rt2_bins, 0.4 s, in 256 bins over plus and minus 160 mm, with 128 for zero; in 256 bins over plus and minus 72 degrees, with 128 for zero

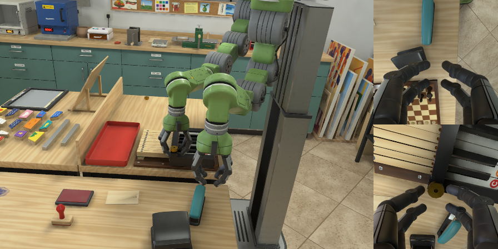R 376 309 86, 0 0 -100, -97 -25 0, 35, tips 18 -26 147, 18 26 146, -18 25 146, -18 -25 146. L 264 585 172, 0 0 -100, -100 10 0, 18, tips 19 17 147, 18 -17 146, -18 -17 146, -18 17 146. Base. Camera 345 1278 677, -1 -90 -45, -100 -2 6

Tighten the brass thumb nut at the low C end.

0 119 120 128 128 128 215 184 129 128 127 128 128 128 128 128 128 128 128 128 128 128 128 128 128 128 218 128 128 128 128 128 128 128 128 128 128 128 128 128 128 128
